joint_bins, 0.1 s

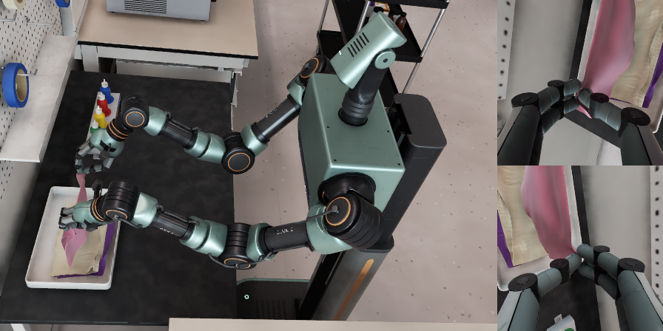R joints 37 -14 86 -3 -85 5, 702 -98 204, 59 20 -78, 80 -9 59, 0, tips 0 -8 143, 12 5 146, -12 5 145. L joints 36 -14 86 0 -85 8, 701 89 204, 59 -25 -77, -81 -15 -57, 0, tips 0 7 144, 12 -7 145, -12 -7 146. Torso joints 725. Base. Camera 430 845 1288, -13 -67 -73, -99 4 14

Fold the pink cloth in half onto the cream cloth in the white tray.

136 128 111 122 140 128 0 128 128 128 128 128 128 128 128 128 135 126 112 116 141 127 0 128 128 128 128 128 128 128 128 128 128 128 128 128
